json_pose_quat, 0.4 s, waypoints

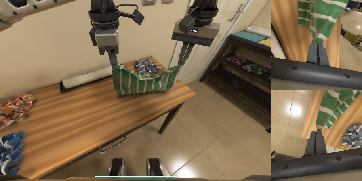R 434 -173 1050, 0 -1 -100, 49 87 -1, 2. L 398 73 1052, 0 0 -100, -99 -12 0, 2. Base. Head 0 50. Camera 117 0 1251, 65 0 -76, 0 -100 0
{"right": {"position": [0.434, -0.173, 1.050], "rotation": [0.001, -0.256, -0.967, 0.003], "gripper": 0.002}, "left": {"position": [0.398, 0.073, 1.052], "rotation": [0.002, 0.748, -0.664, -0.001], "gripper": 0.002}, "base": [0.000, 0.000, 0.000], "head": [0.001, 0.868]}

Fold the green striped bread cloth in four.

{"right": {"position": [0.426, -0.148, 1.111], "rotation": [0.001, -0.342, -0.940, 0.003], "gripper": 0.000}, "left": {"position": [0.408, 0.098, 1.114], "rotation": [0.000, 0.728, -0.686, -0.003], "gripper": 0.000}, "head": [0.002, 0.866]}
